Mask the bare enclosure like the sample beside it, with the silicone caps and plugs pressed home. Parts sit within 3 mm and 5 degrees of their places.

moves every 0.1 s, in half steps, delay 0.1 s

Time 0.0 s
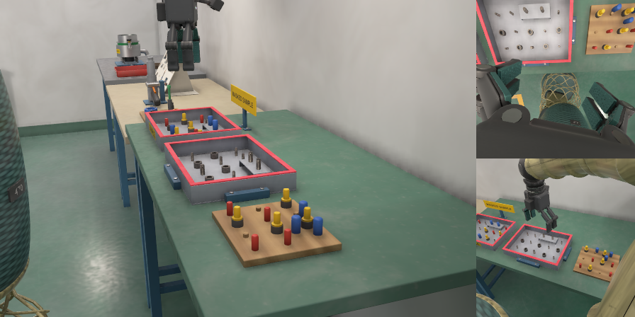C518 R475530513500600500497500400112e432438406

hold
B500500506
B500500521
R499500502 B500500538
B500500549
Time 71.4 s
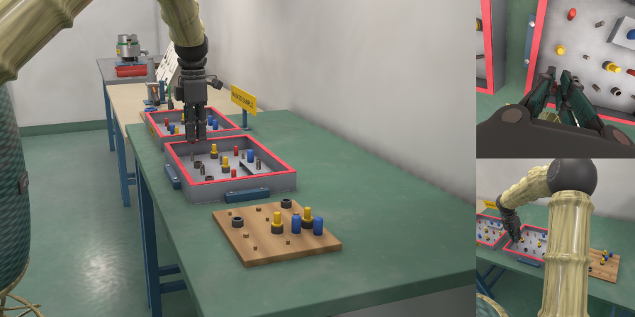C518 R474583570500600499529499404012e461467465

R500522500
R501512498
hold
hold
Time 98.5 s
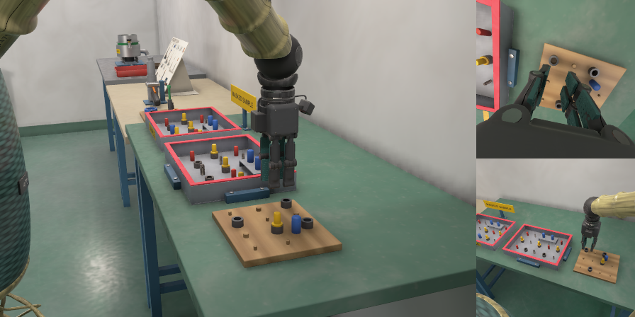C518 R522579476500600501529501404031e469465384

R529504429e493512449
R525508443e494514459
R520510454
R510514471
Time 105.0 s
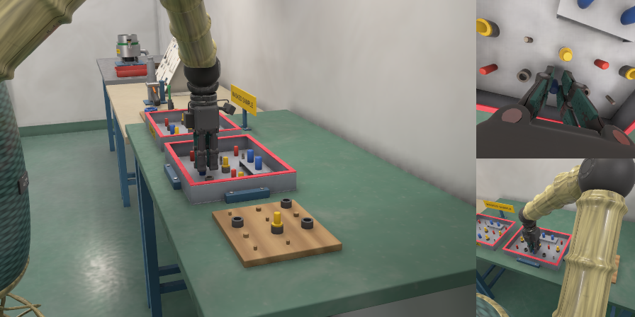C518 R482593542500600500529500404016e467464447

hold
R500522500
hold
hold
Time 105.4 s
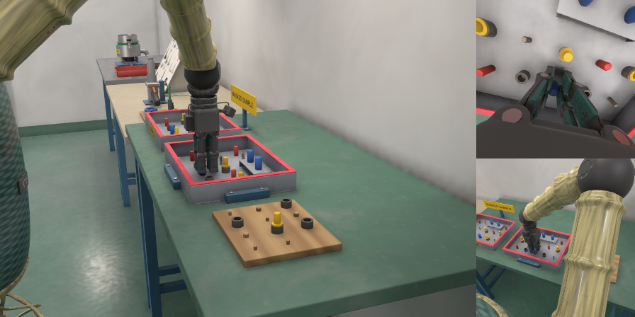C518 R482595542500600500529500404016e467464448

hold
R499506502
R499496502
R499494502
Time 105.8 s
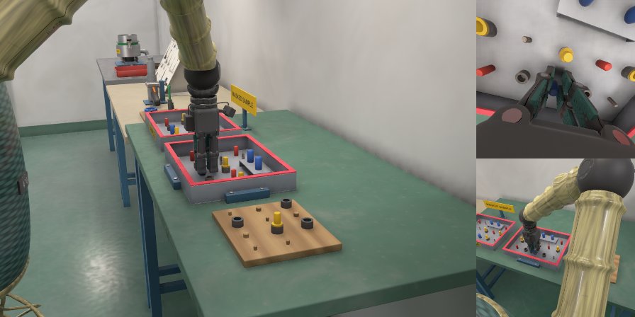C518 R482595542500600500529500404016e467464448

hold
hold
R500494500500500500511
hold
hold
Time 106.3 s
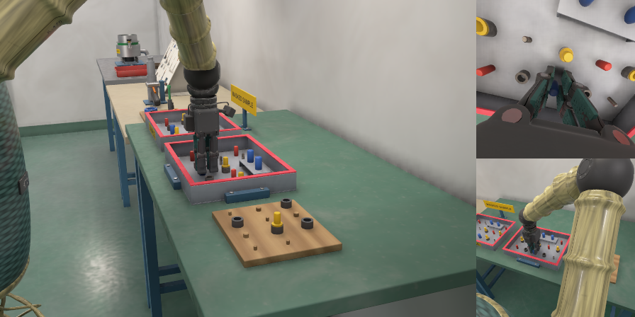C518 R482595542500600500529500404016e466464448

hold
hold
hold
hold
R499482502
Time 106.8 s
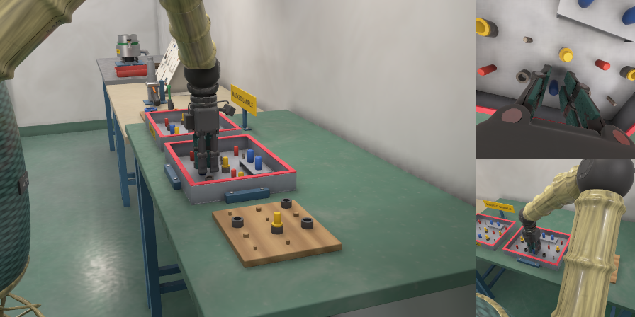C518 R482594542500600500529500404027e466464448

R500462500
R504444489e494482464
R511438474
R525452447
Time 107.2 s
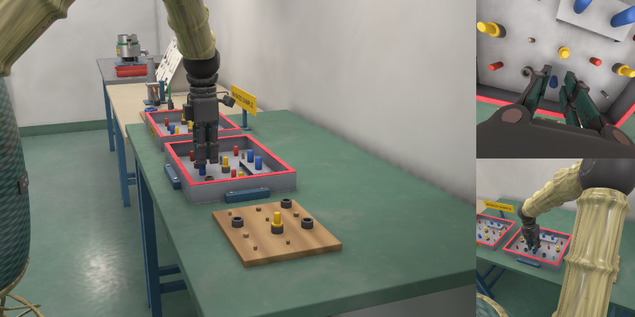C518 R482587541500600500529500404027e465461444

R536470424e505484421
R542488411e512494414
R544498407e510498417
R541500408e508498421
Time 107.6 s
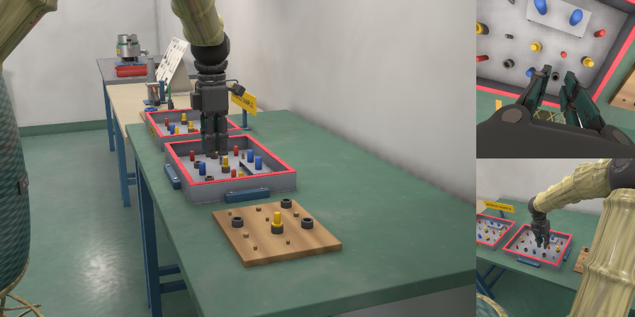C518 R489579526500600500529500404027e465457427

R543500409e506500420
R543500409e503502420
R544500407e501504421
R544498407e498504422
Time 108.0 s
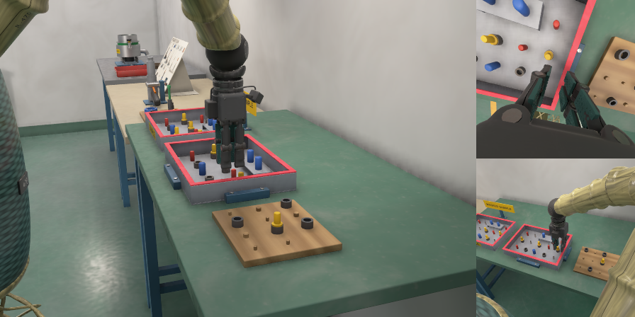C518 R499579506500600500529501404027e467457409

R541500408e497508424
R543502409e494510424
R543500409e493512426
R542498411e492512428
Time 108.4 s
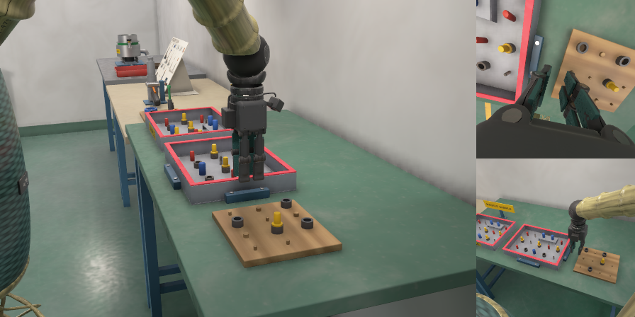C518 R508579485500600501529501404027e466459391

R541500412e490514431
R537502422e491514441
R531504432e492514451
R525506447e495512462
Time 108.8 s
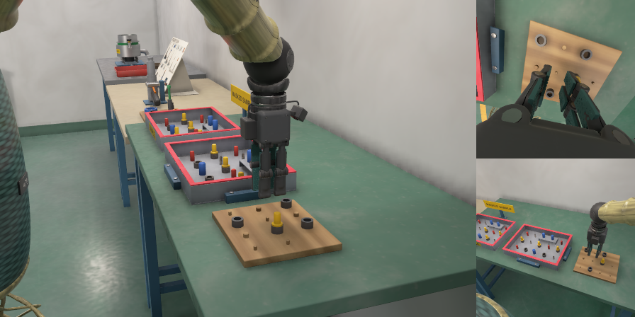C518 R517580466499600501529501404027e464463375

R519510460
R513514475
R506516490
R501510498
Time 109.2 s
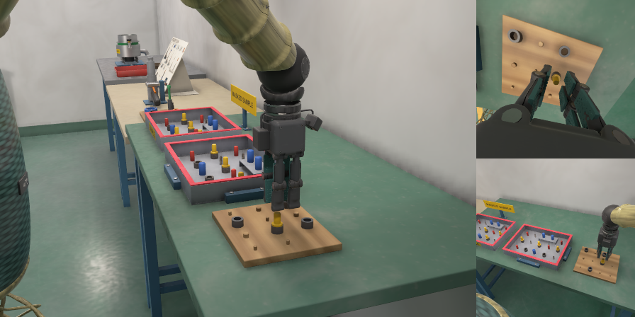C518 R521582456500600500529500404027e464465369

hold
hold
R500512500
R500524500
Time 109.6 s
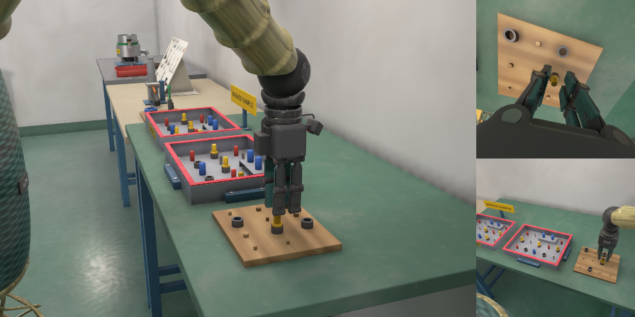C518 R522583456500600500529500404027e464466369

R500530500
R499526502
R499516502e508510498
Re503506495
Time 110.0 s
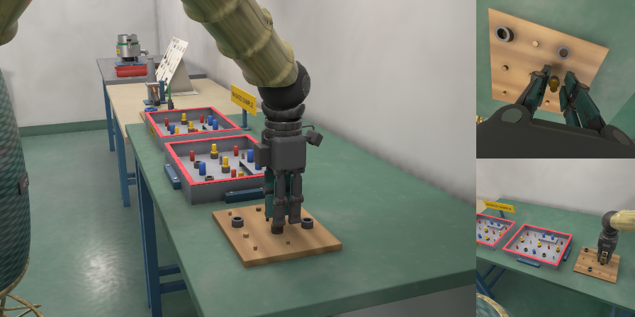C518 R522589456500600500529500404027e466467371

hold
hold
hold
hold
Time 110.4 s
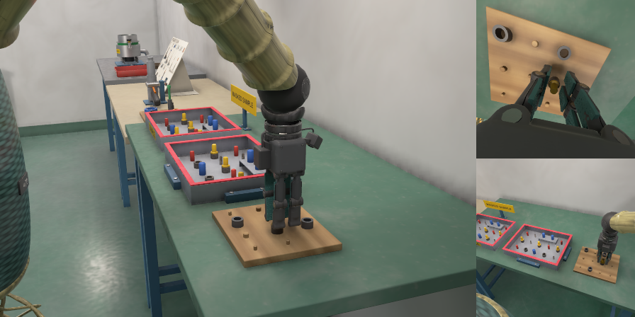C518 R522590456500600500529500404027e467468370

R500500500500500500481
hold
hold
hold
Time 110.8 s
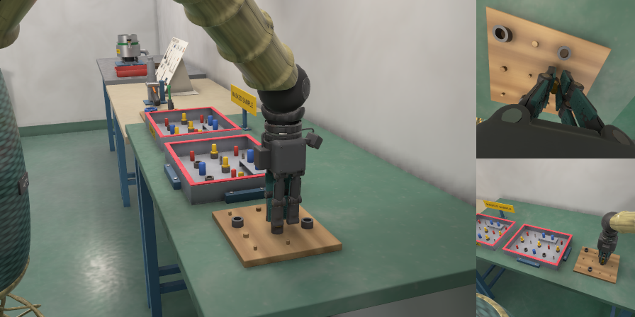C518 R522590456500600500529500404011e467468370

hold
hold
R498480499
R499460502
R493442512
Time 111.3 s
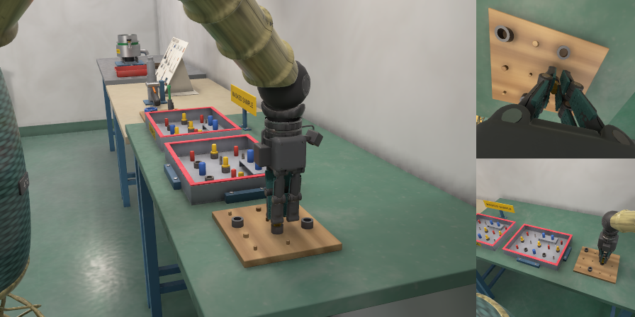C518 R522587455500600500529500404011e466467370

R485438528e481476505
R473452556e491476530
R461476581e504478556
R455492594e509480571
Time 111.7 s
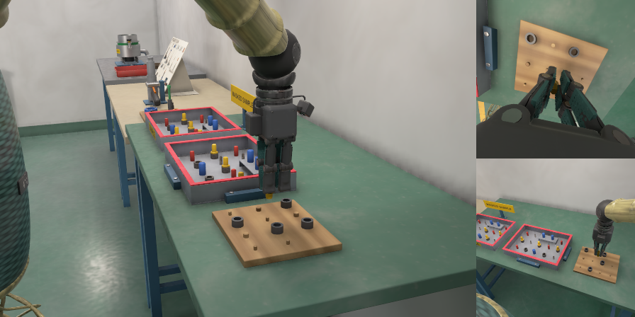C518 R517576464500600500529500404011e462462372

R454498596e509482575
R454500593e509484575
R452502595e506488576
R453502595e505490578
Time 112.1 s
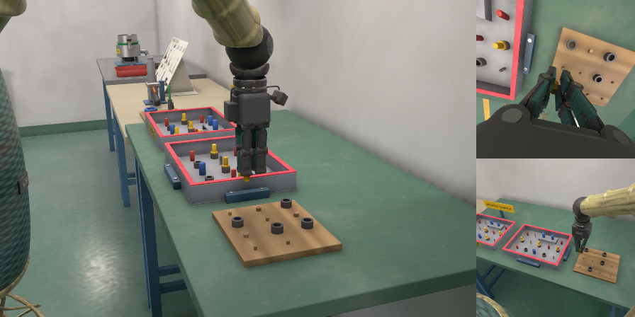C518 R507575485500600499529499404011e464458389

R455500594e502492578
R455498594e502492578
R454500593e499496579
R455504592e498498581
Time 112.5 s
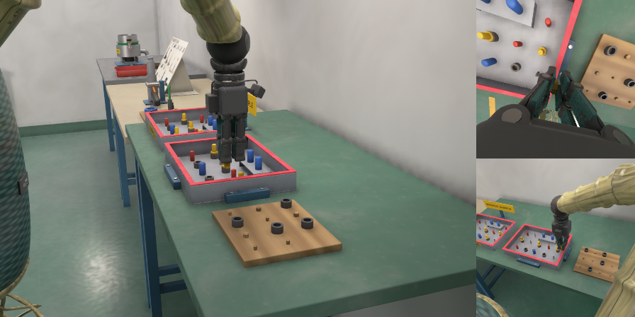C518 R497575507500600499529499404011e465455407

R456510590e499502579
R464520576
R471532560
R483542532
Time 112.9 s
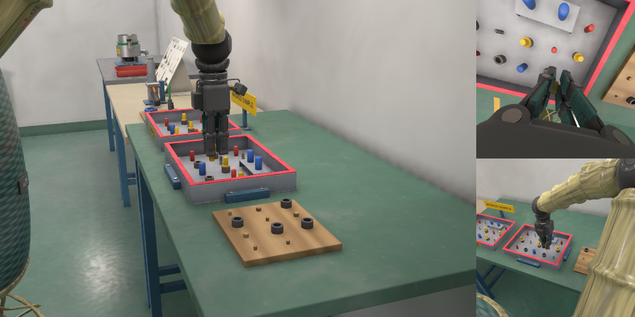C518 R488579525500600499529499404011e464455425

R494544510
R500534500e514516508
R501524498
R500512500
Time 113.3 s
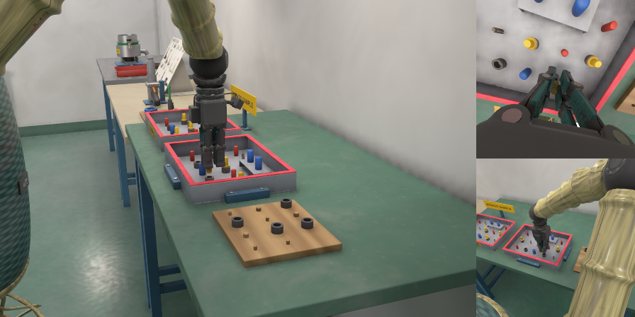C518 R487587528500600500529500404011e466459432

hold
hold
hold
R498500499
R498502499
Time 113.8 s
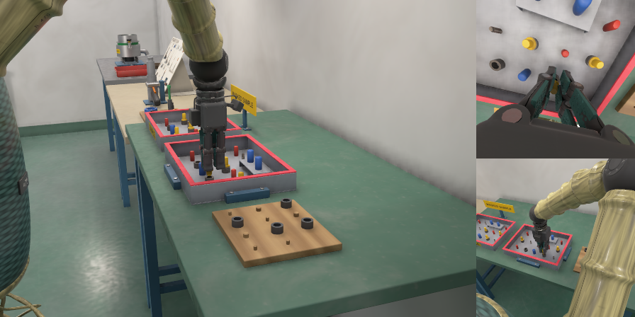C518 R487588528500600500529500404011e466459433

R501506498
R500508500
R500510500
R498510499
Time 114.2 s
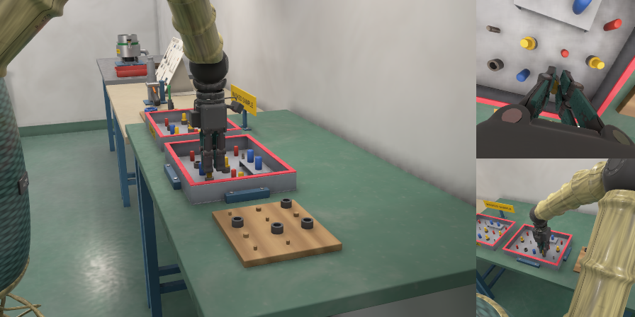C518 R487589527500600500529500404011e467460433

R498506499
R500502500
hold
hold
R500504500
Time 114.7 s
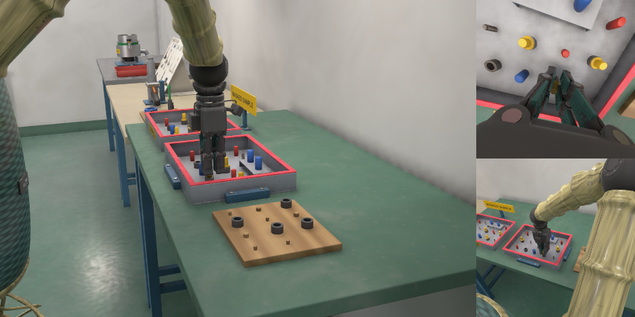C518 R487591527500600500529500404012e467460434

R500508500
R500520500
R499530502
R499530502
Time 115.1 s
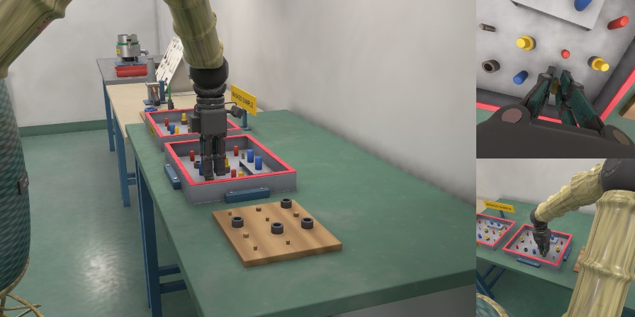C518 R487592527500600500529500404012e467461435

hold
hold
R498510499
R498498499e500498493
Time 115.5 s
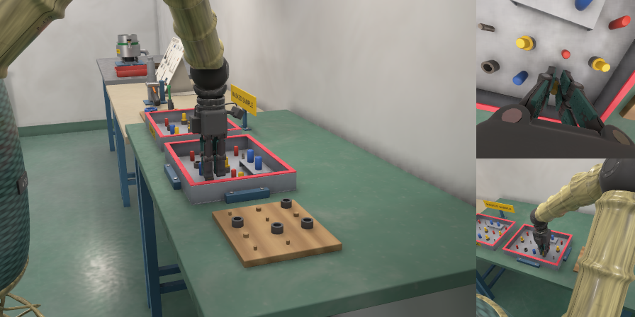C518 R487592527500600500529500404012e468461435

R498494499
hold
hold
R500494500500500500518
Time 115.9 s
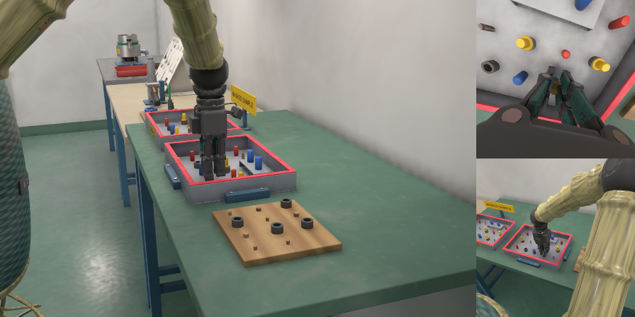C518 R487592527500600500529500404012e467461434

hold
hold
hold
hold
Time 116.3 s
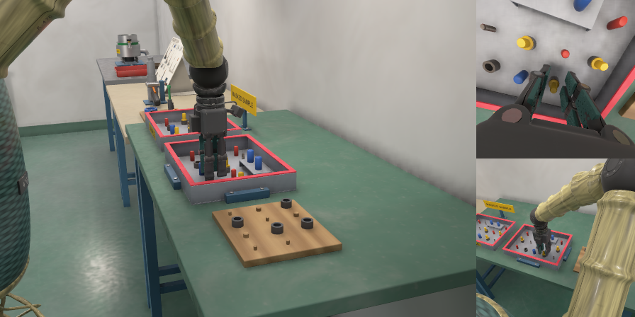C518 R487592527500600500529500404030e467460434

hold
R497482501
R500462500
R501440498
R501424494e483478462
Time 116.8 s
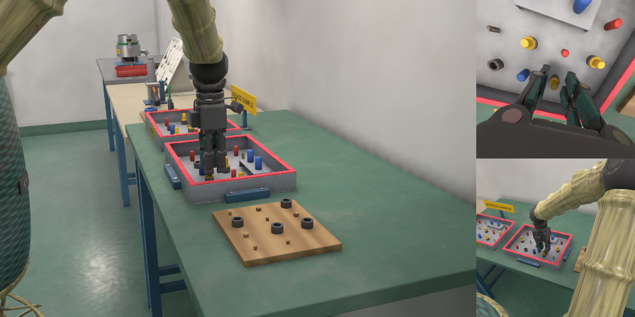C518 R487588527500600500529500404030e466459433

R507414481e482476448
R515412467e480474439
R520420454e482478433
R526432445e485482431
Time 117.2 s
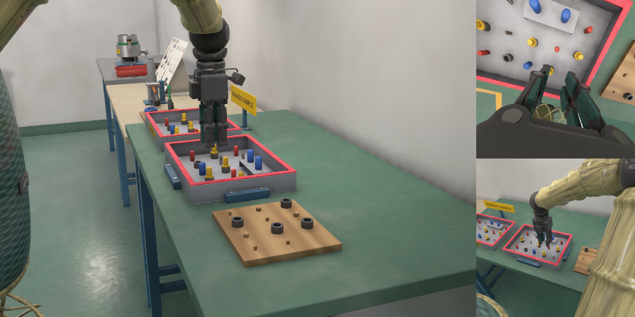C518 R489569523500600500529500404030e462453422

R526446445e487488436
R524458449e489492444
R518472457e492496455
R515480467e494498466
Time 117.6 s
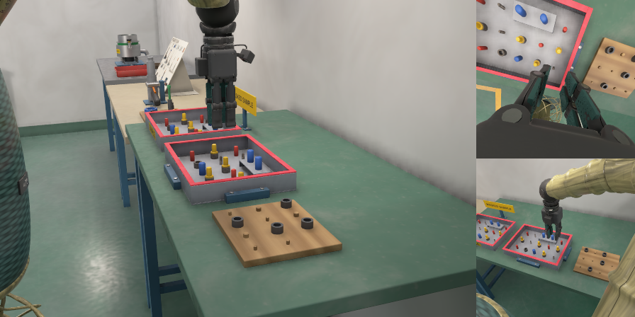C518 R494557511500600501529501404030e459450407

R509490482
R501496494
hold
hold
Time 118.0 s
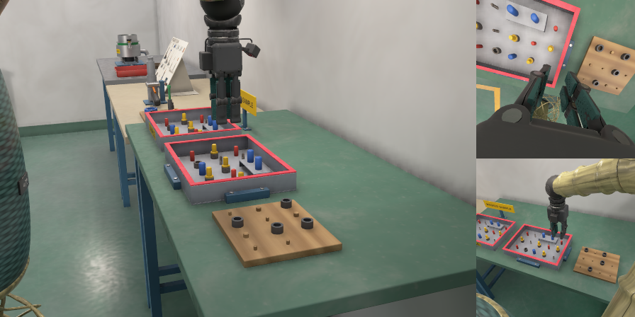C518 R496554507500600500529500404030e458450402

hold
hold
hold
hold
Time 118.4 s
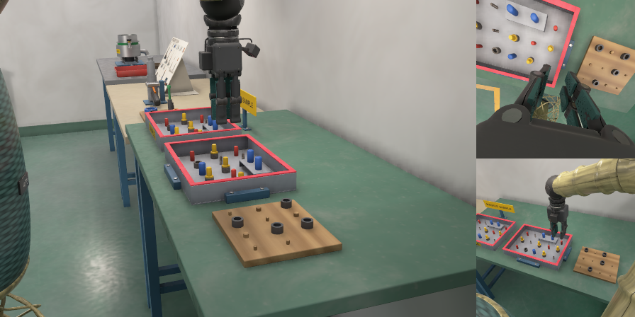C518 R496554507500600500529500404030e458450403

hold
hold
hold
hold
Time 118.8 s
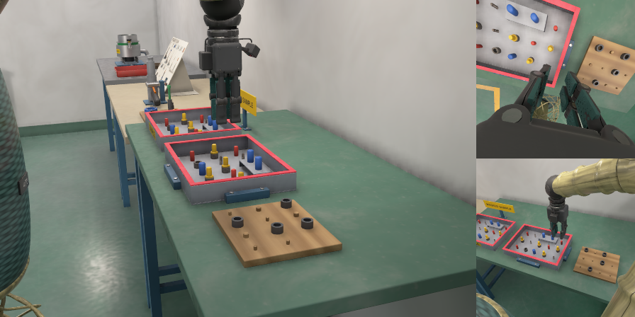C518 R496554507500600500529500404030e458450403

done
